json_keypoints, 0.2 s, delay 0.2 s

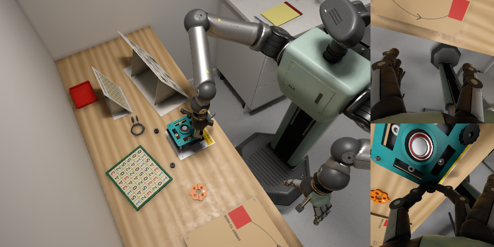R 488 -210 119, -5 -2 -100, -88 -46 5, 19, tips 0 -22 145, 23 103 128, 0 15 147, -23 103 129. L 440 282 276, 0 0 -100, 0 -100 0, 126, tips 0 76 145, 23 -74 147, 0 -74 147, -23 -74 147. Base. Camera 887 263 1222, -29 -43 -86, -80 60 -4
{"right": {"points": [493.9, -207.8, 238.6, 505.5, -201.3, 117.8, 471.1, -219.4, 119.8], "thumb": [0.0, -21.9, 145.0], "index": [23.0, 103.3, 128.3], "middle": [0.0, 14.7, 146.6], "ring": [-23.0, 103.0, 128.6]}, "left": {"points": [439.6, 282.8, 396.2, 439.5, 209.3, 276.5, 439.6, 355.4, 275.9], "thumb": [0.0, 75.7, 144.9], "index": [23.0, -74.1, 146.5], "middle": [0.0, -74.1, 146.5], "ring": [-23.0, -74.1, 146.5]}, "base": [0.0, 0.0, 0.000]}

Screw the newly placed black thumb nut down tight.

{"right": {"points": [494.8, -211.7, 238.7, 500.2, -213.8, 118.3, 478.3, -203.8, 119.5], "thumb": [0.0, -11.3, 141.3], "index": [23.0, 103.4, 128.3], "middle": [0.0, -2.0, 139.1], "ring": [-23.0, 103.6, 128.0]}, "left": {"points": [439.6, 282.4, 396.4, 439.6, 208.9, 276.7, 439.7, 355.0, 276.1]}, "base": [0.1, 0.0, 0.000]}
